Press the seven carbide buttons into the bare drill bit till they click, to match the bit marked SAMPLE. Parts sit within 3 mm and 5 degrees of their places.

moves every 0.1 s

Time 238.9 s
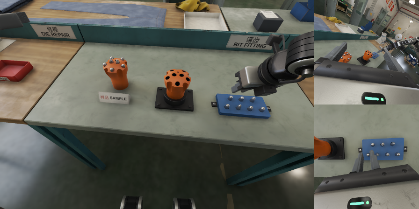C553 R566587331496589545600500508020e613498266 L432531328584507553553473420110e398584256

R499529501493506500500
R500518500
R501508500
hold
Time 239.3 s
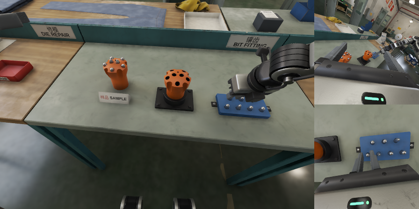C553 R565596332499592539600501502020e610501273 L432531328584507553553473419110e398584256

R500500500
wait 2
R499508500
R499517500
R499518501
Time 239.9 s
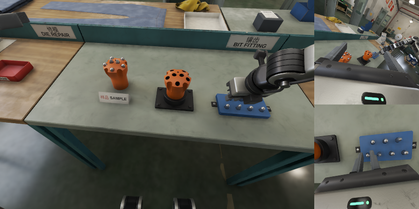C553 R565599331499592539600500502020e609503275 L432531328584507553553473419110e398584256

R499515501
R500511500
R500508500
R500506500
